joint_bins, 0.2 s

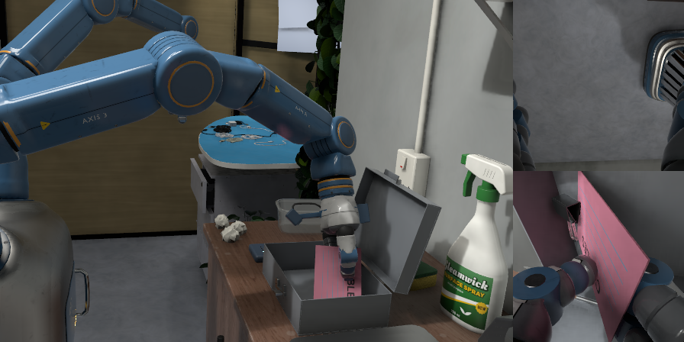R joints -16 70 -6 55 -43 73 -44, 620 -123 72, 3 -46 -89, 23 87 -44, 0, tips 0 -11 115, 15 9 120, -15 9 120. L joints 32 32 -15 60 -6 74 47, 420 590 214, 0 0 -100, 0 -100 0, 115, tips 0 72 116, 15 -71 117, -15 -71 117. Torso joints 142. Camera 261 -894 449, 24 94 -26, 97 -24 5

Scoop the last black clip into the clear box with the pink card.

124 129 124 135 120 125 124 0 128 128 128 128 128 128 128 128 128 128 128 128 128 128 128 128 255 128 128 128 128 128 128 128 128 128 128
